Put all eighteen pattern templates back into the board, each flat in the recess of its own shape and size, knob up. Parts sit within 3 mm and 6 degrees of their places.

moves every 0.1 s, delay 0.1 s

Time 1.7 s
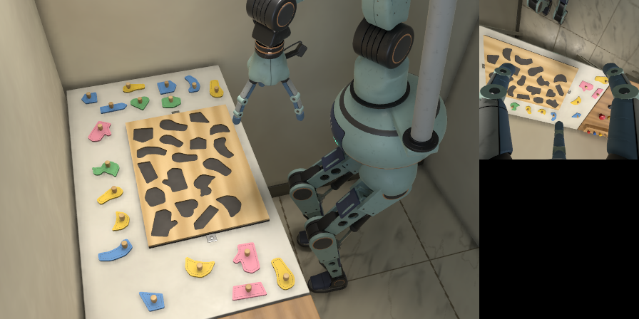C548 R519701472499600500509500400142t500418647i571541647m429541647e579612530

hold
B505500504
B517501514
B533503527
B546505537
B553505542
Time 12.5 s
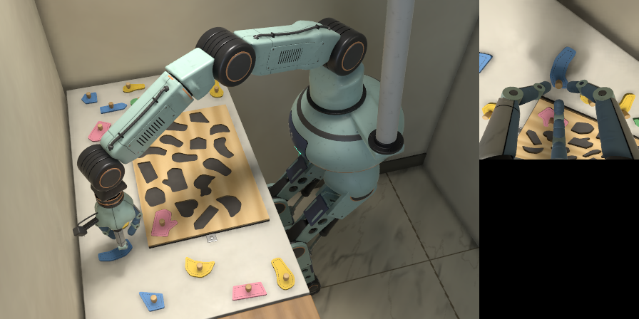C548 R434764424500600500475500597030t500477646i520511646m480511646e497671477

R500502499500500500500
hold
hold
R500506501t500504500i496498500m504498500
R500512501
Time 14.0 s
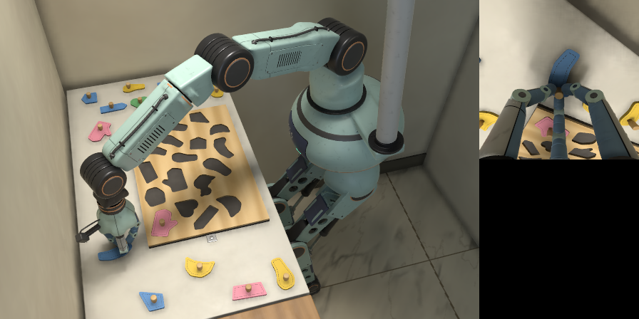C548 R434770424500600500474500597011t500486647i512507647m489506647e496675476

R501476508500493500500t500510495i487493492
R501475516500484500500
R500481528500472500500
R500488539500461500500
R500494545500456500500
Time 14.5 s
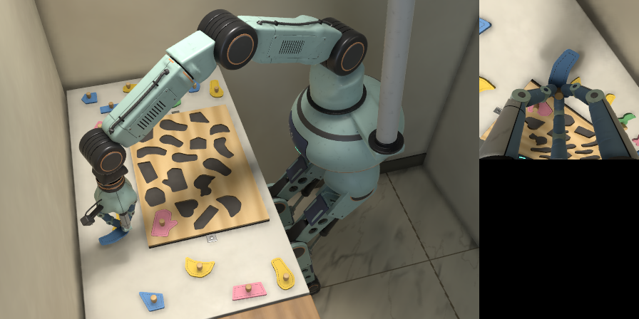C548 R434759433500600500446500584009t500487646i511506646m490506646e498663481

R501498547500454499500
R501500547500453499500
R500500547500452500500
R501500546500453500500
R501500546500453500500
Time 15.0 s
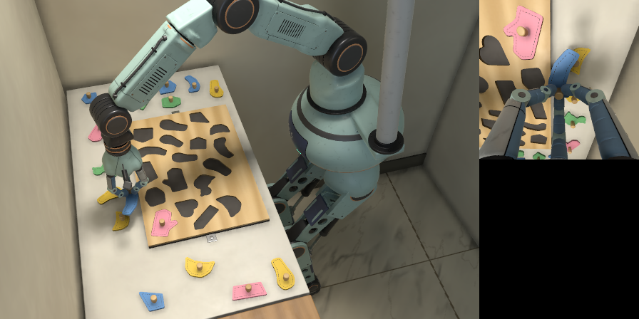C548 R434758456500600499402500521009t500487646i511506646m490506646e499650495

R500500546500453500500
R501500546501453500500
R501500546501453500500
R501500546500453500500
R500502544500454500500
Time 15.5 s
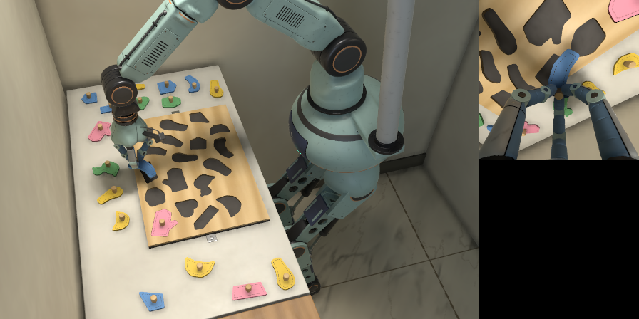C548 R435758484500600500426499432009t500487646i511506646m490506646e500642507

R500506542500457500500
R500512532501467500500
R500516520501479500500
R500516509501490500500
R500512502500497500500
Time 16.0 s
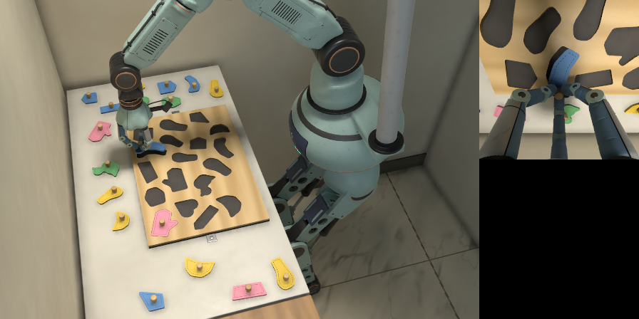C548 R435763501500600500477500403009t500487646i511506646m490506646e498641515

R501507500
hold
hold
hold
R499502502500501500500
R499504504500502500500
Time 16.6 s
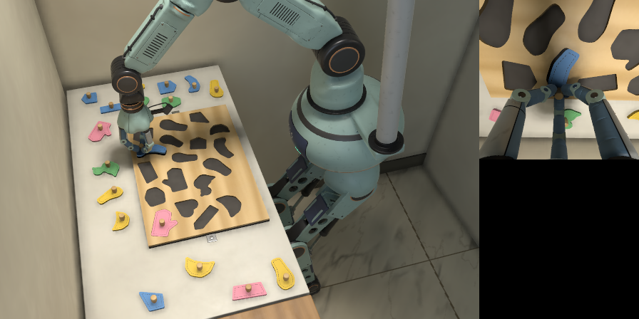C548 R435766501500600500478500402009t500487646i511506646m490506646e497643515

R500506503
R500506501
R500505500
R500504500
hold
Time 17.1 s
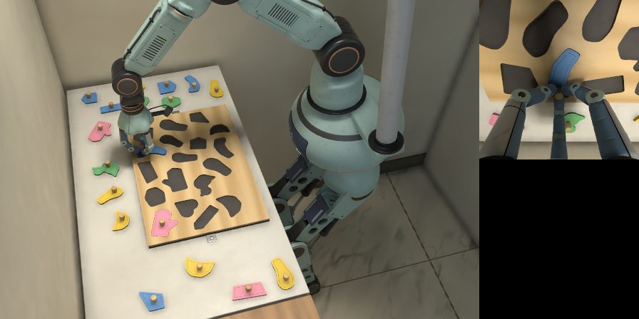C548 R435769502500600500476500403009t500487646i511506646m490506646e495645515

Ri488493493m511493493
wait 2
Rt500505498i494497497m506497497
R500499500t500501500i499500500m501500500
Rt500498500i502501500m498501500
R500498500t500496500i503502500m497502500
R500494500t500491500i507504500m492505500
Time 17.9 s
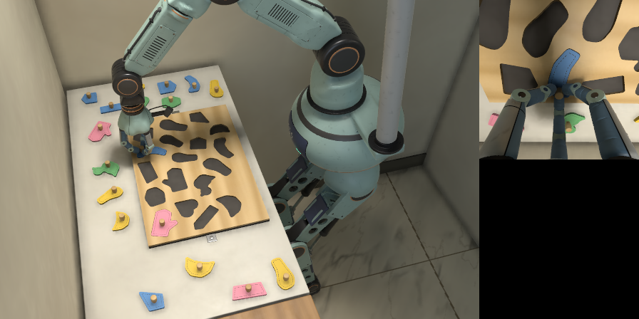C548 R435769502500600500476500403012t500486646i512507647m489507646e495645515

R500489499i507504500m492505500
R500482497500502500500m494503500
R499478491500507500500
R498484476501518500500
R496493461501529500500
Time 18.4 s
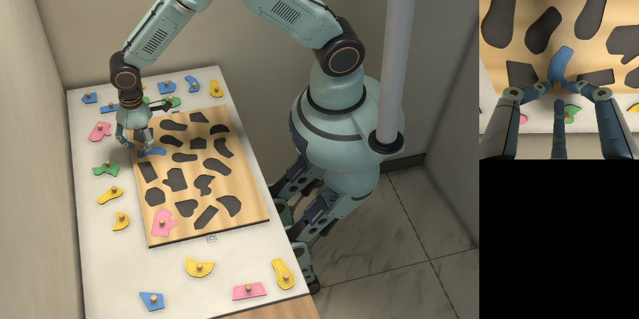C548 R435761500500600500472500404029t500477646i519511646m481511646e498641515

R495498449500538500500
R494500445500543500500
R494500443500544500500
R494500442500545500500
R494502441499545500500
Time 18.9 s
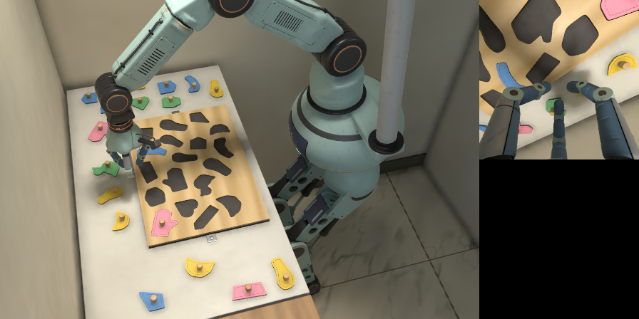C548 R432760477500600501422500437030t500477646i520511646m480511646e497647502

R495505443499544500500
R496509452500537500500
R496512464500528501500
R497511481499516501500
R499508493
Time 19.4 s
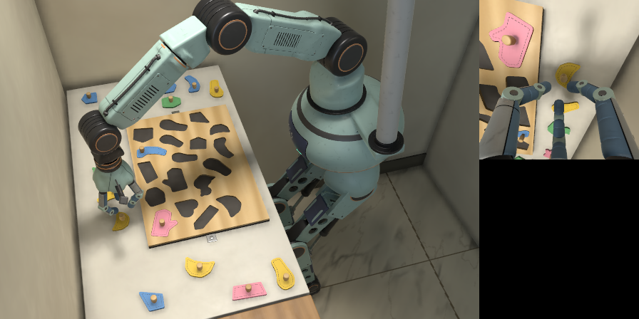C548 R430763447500600501401500512030t500477646i520511646m480511646e495661489

R500504499
R500502500500500500500
hold
hold
R500506500t500505500i496498500m504498500
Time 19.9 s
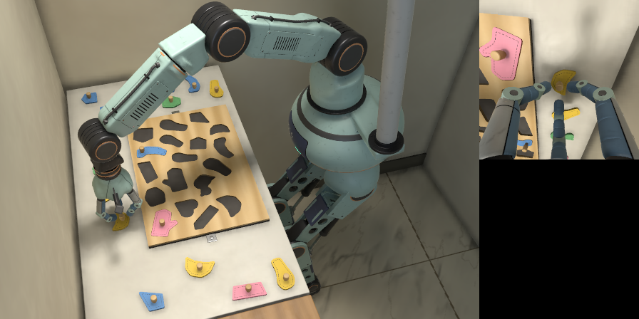C548 R429765445500600500402500517030t500477646i520511646m480511646e494663487

R500511500
R499513500t500505500i496498500
R499511500t500505500i496498500m504498500
R500507500t500505500i496498500m504498500
Rt500505500i496498500m504498500
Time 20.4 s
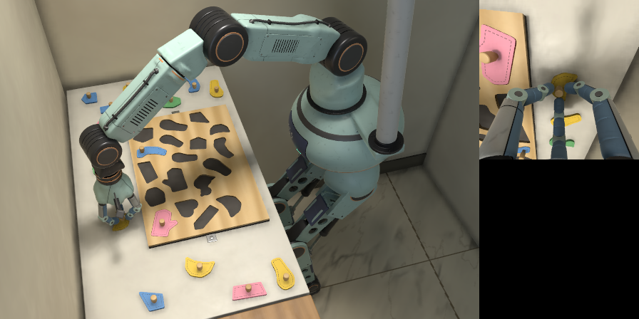C548 R429770445500600500401500517019t500483647i516509646m484509646e493666487

Rt500505500i496498500m504498500
Rt500505500i496497500m504498500
R500499500t500501500i499499500m501499500
R500496500t500504497i494496496m506497496
R500489500t500508495i489493493m511494493
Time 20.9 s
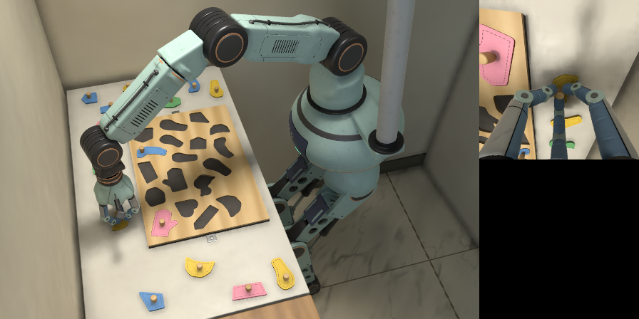C548 R429771445500600500401500517011t500488647i512507647m488507647e493666487

R501481501t500511494i486492491m513492492
R507475508500495500500i487493492m512493493
R514475519500488500500
R524481535500478500500
R534490547500470500500
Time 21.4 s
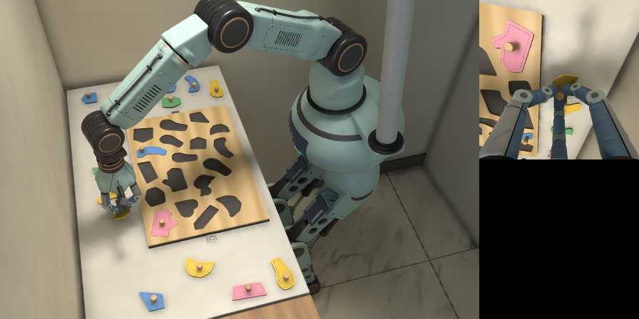C548 R432761449500600500400500509008t500489646i511507646m489506646e497656490

R540495555500465500500
R542498557500464499500
R541500556500464499500
R541500556501464499500
R541500556501464499500
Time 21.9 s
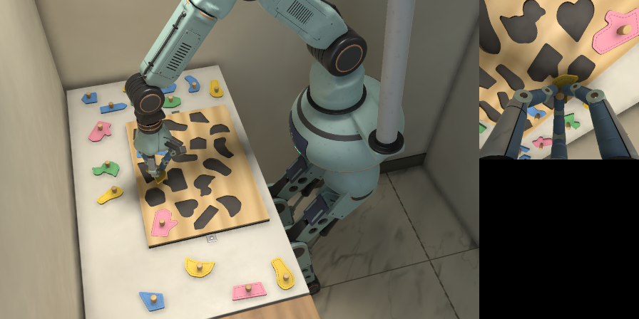C548 R450758474499600499411499455008t500489646i511507646m489506646e509634505

R540500556500464499500
R541500557500463499500
R541500557501463500500
R539503554501465500500
R537507551501467499500
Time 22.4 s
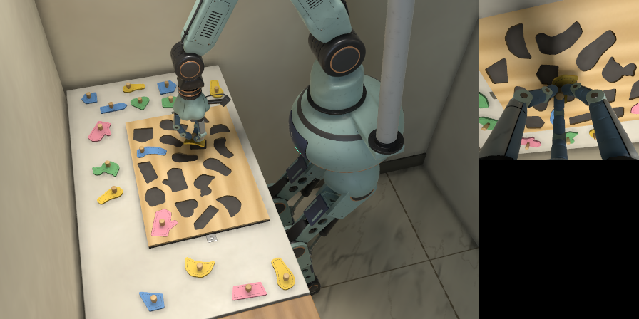C548 R474758507499600499465499406008t500489646i511507646m489506646e521622519

R528513539501475499500
R517517524501484500500
R508517512501492500500
R502513504
R500507501
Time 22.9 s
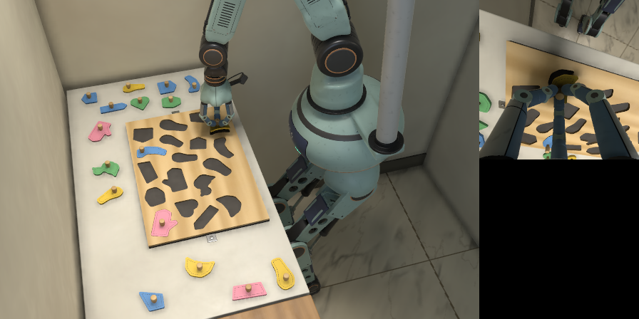C548 R487764525500600500504500400008t500489646i511507646m489506646e521621525

hold
hold
R499502502500502500500
R499503503500504500500
R499505503
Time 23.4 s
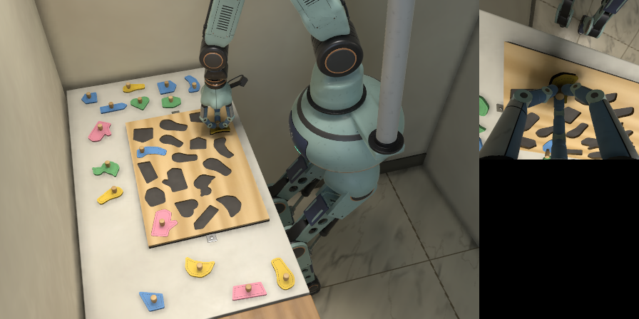C548 R487766525500600500505500400008t500489646i511507646m489506646e519623525

R500506501
R500505500
R500503500
R500502500
hold
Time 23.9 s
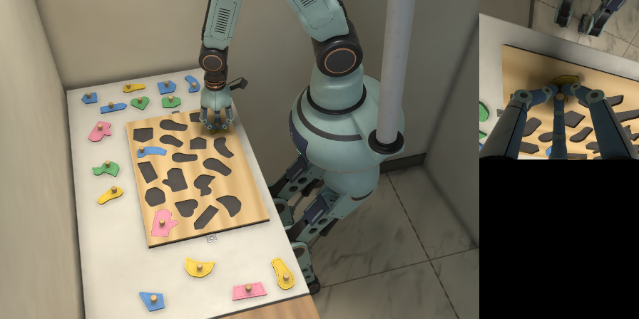C548 R487769526500600500501500400008t500489646i511507646m489506646e516624526

hold
R500500500t500505498i494496497m506497497
Rt500501500i499500500m501500500
R500499500t500498500i502501500m498501500
R500498500t500496500i503502500m497502500
R500494500t500489500i508504500m492505500
R500489500t500490500
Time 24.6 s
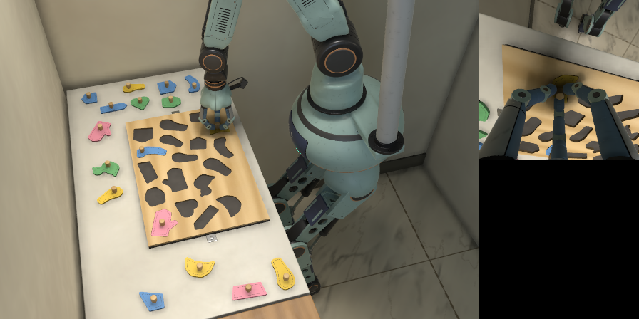C548 R487769526500600500501500400013t500487646i513508646m487508646e517624526

R499482503500499500500i505503500m495503500
R496479509500497500500t500498500i502501500
R489484525500493500500
R482493542500488500500
R477498554500483499500
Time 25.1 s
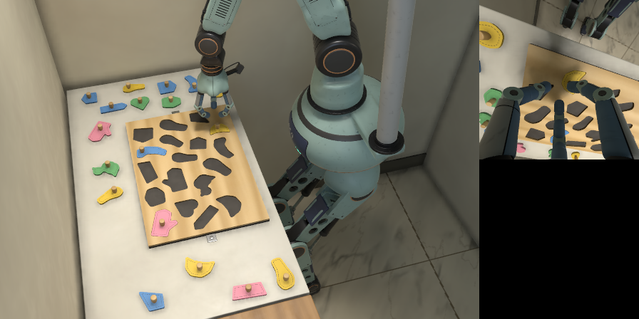C548 R485760532499600500507500400030t500477647i520511646m480512646e524620528

R475500560500481500500
R475503561500481500500
R474505561501481500500
R478509552501484500500
R483512539501488501500
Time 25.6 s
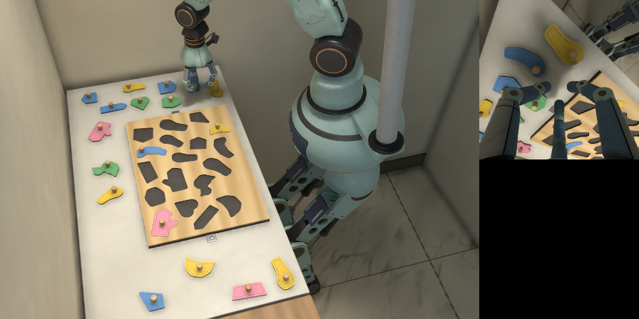C548 R471761566500600500542499409030t500477647i520511646m480512646e515626542

R491512522501493501500
R496509509
hold
R500501500
R500500499500500500500
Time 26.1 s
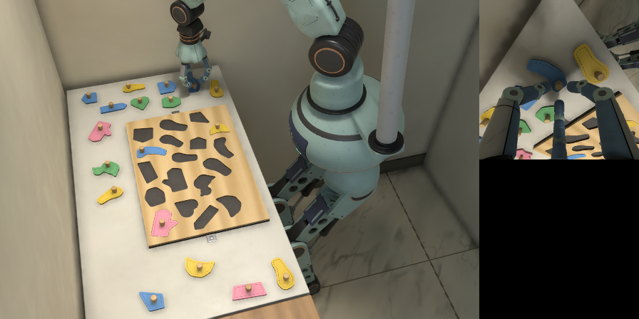C548 R467765574500600500550500413030t500477647i520511646m480512646e510631549

hold
R500501500t500505500i496498500m503498500
R501506501
R501511502t500505500i496498500m503498500
R500512502t500505500i496498500m503498500
R500510501t500505500i496498500m503498500
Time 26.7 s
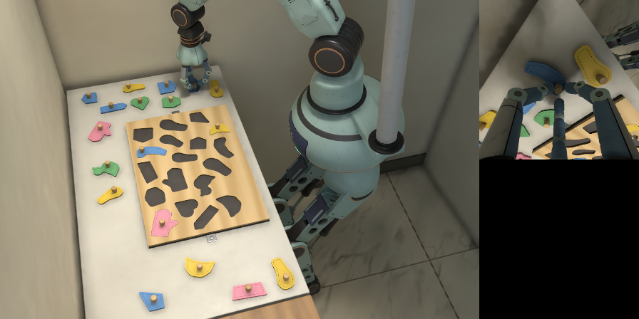C548 R468769575500600500550500413021t500482647i516509647m483510646e508632550

R500506500t500505500i496497500m503498500
R500503500t500505500i496497500m504498500
Rt500505500i496497500m504498500
R500500500t500503500i498499500m501499500
R500499500t500504498i494497497m504497498
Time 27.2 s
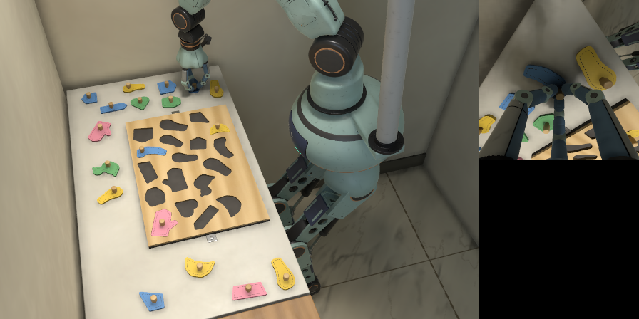C548 R467771575500600500550500413011t500489647i512507647m487508647e506634550

R500496500t500507495i489494493m510494494
R500488500t500510494i486492491m514492492
R501481499500501500500
R503476494500507500500
R504475488500516500500
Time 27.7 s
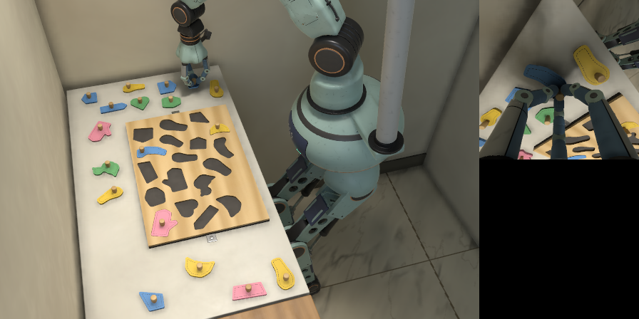C548 R468765574500600500548500412008t500490646i511506646m487507646e509631549

R507482479500529499500
R510491472500539499500
R511497468500544500500
R511499467500546500500
R512500466500548500500
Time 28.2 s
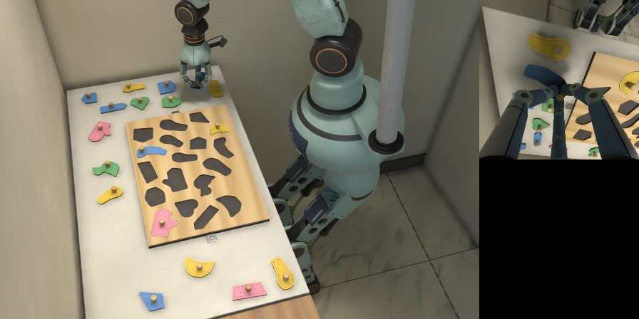C548 R472758563500600500495500400008t500490646i511506646m487507646e517624541

R512500467500548500500
R512500467499547500500
R512500466499548499500
R512500466500548499500
R512500467500548500500
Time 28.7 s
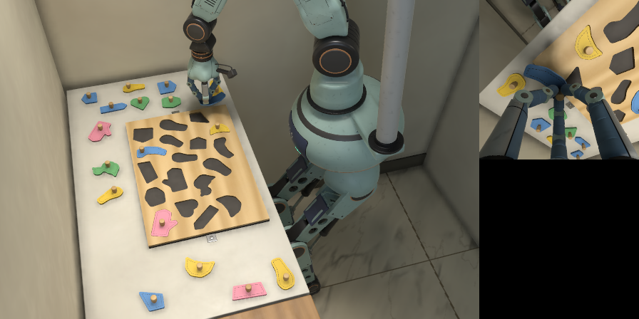C548 R478758544500600500420500440008t500490646i511506646m487507646e522621533

R512500467500547500500
R512500467499548500500
R512500467499548500500
R512500467500548500500
R511502467500546500500
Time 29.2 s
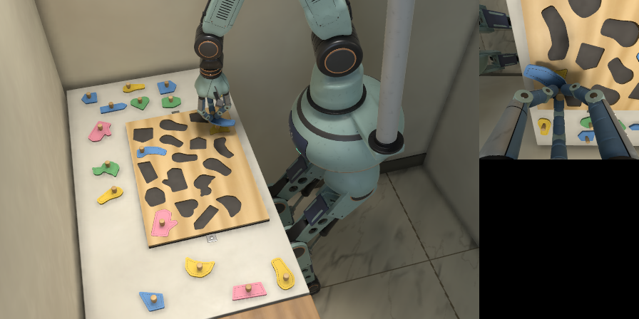C548 R485758524500600500406500533008t500490646i511506646m487507646e526619526

R510506469500543500500
R508512477499533500500
R505516486499522500500
R502516494499511500500
R501512498
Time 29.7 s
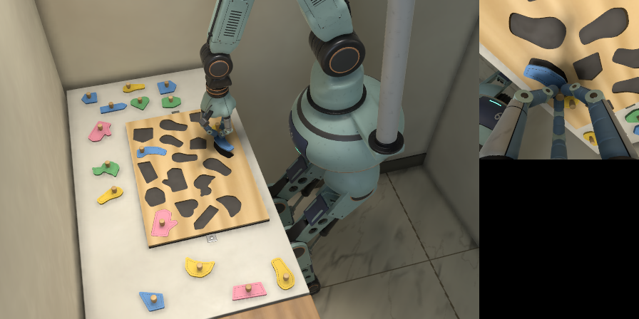C548 R489763512500600500439500579008t500490646i511506646m487507646e524620520

R501506500500500500500
R500502500
Rm514494492
R500500500
hold
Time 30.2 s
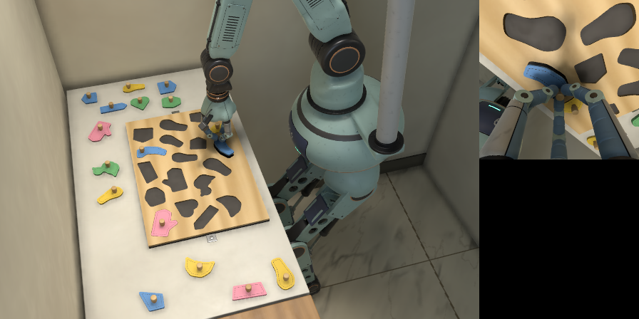C548 R490766512500600500441500581008t500490646i511506646m488507646e521622519

R499501499500499500500
R498503498500498500500
R499505498500498500500
R500506499
R500505500
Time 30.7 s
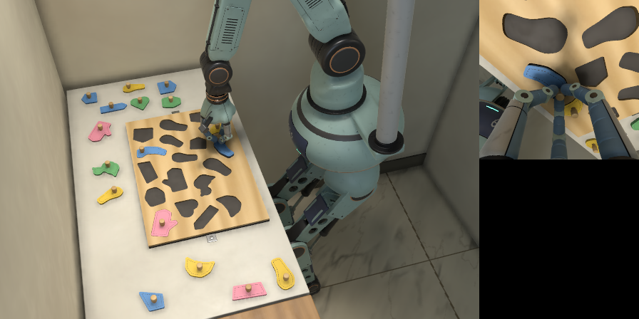C548 R489768511500600500440500580008t500490646i511506646m488507646e519623518

R500504500
hold
hold
R500498500
R500495500
R500493500i487494493
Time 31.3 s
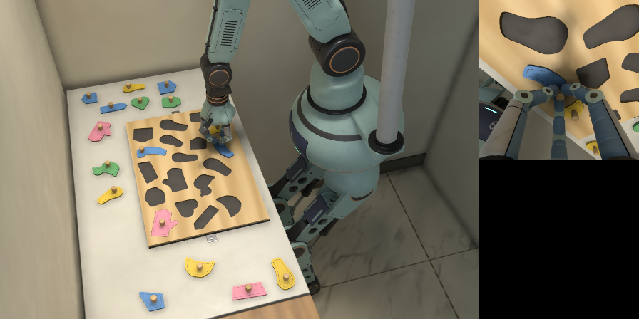C548 R489769511500600500440500580008t500490646i511506646m488507646e518624518

R500493500
hold
hold
hold
R500501500
